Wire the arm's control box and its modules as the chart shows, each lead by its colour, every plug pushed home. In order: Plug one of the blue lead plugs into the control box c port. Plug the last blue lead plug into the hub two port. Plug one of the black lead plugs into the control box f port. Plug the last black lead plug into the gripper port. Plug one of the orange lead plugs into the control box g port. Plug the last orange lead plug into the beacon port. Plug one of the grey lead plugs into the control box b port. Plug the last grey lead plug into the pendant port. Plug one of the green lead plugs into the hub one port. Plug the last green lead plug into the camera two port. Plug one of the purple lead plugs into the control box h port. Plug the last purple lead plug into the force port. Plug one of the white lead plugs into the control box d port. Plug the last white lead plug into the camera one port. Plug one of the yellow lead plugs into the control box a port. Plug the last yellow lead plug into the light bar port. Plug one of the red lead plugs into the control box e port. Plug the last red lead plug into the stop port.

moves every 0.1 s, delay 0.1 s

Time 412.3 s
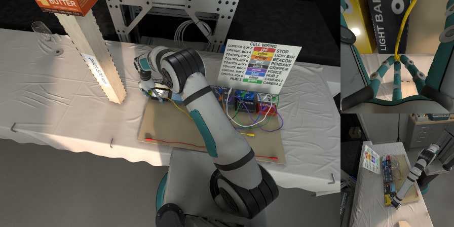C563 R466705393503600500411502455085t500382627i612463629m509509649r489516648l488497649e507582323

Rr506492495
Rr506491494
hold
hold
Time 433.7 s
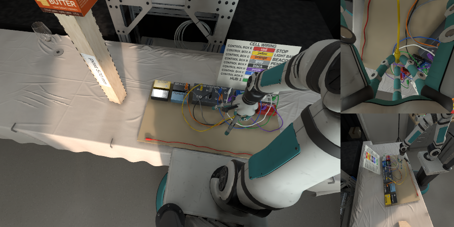C562 R577671337506600501554496584097t500382627i612463629m509508648r478531647l490494648e554531273

R441500528499461503500
R441500527499461503500
R441500528499462502500
R442500528500462502500
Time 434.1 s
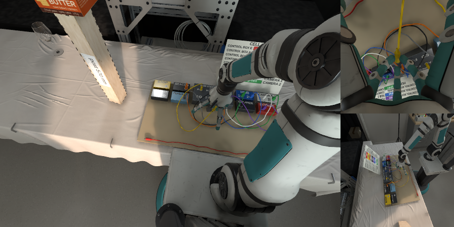C562 R549671350502600502494499600097t500382627i612463629m509508648r478531647l490494648e547533282

R442500528499462502500
R442500528499462501500
R441500529499461501500
R441499529499461501500
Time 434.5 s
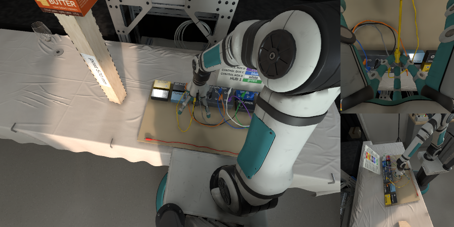C563 R524672362501600501441500581097t500382627i612463629m509508648r478531647l490494648e538538293

R442499528499462501500
R442500528499463501500
R442500528499463501500
R442500529500462500500
